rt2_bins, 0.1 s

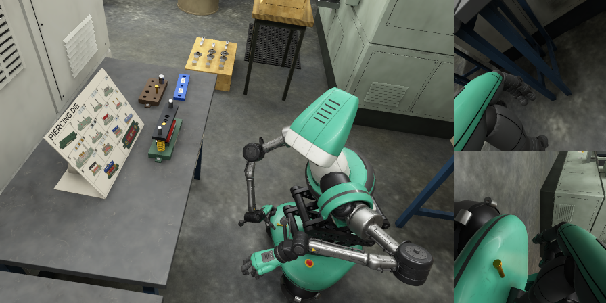R 232 -103 336, -75 18 -63, -23 -97 0, 71, tips 15 -13 123, 15 104 124, 6 43 74, -10 40 66, -22 39 60. L 503 356 750, 0 0 -100, -100 0 0, 54, tips 15 -12 124, 24 -81 126, 6 -82 126, -10 -40 66, -21 -39 59. Base. Camera 801 838 1849, -18 -69 -70, -98 14 11

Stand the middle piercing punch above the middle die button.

0 126 128 125 128 128 128 84 128 132 128 128 123 129 128 128 128 128 128 128 128 128 128 128 128 128 128 128 128 110 128 128 128 128 128 128 128 128 128 128 128 128 128 128 128 128 128 128
